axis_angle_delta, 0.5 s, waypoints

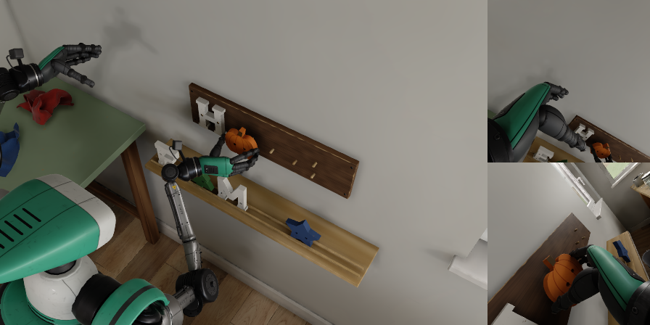R 668 -100 253, 100 -3 -7, -3 -100 6, 96, tips 15 -12 123, 21 106 124, 4 105 125, -13 102 122, -28 99 105. L 494 236 524, 56 -76 -34, -83 -55 -12, 96, tips 15 12 123, 21 -106 124, 4 -106 125, -13 -107 122, -28 -104 102. Base. Camera -155 -667 1428, 52 35 -78, 55 -83 0

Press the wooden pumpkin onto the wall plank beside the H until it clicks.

right position: 0.4 0.5 0.3; rotation: 0.04 0.23 0.97 0.3; gripper: 8.7; thumb: 0.0 1.9 0.4; index: 0.0 -1.1 0.3; middle: 0.0 -0.8 0.1; ring: 0.0 -0.2 0.0; little: 0.0 0.1 0.0
left position: 0.0 -0.1 0.0; rotation: 0.62 -0.56 -0.55 0.1
base: 0.0 0.0 0.0
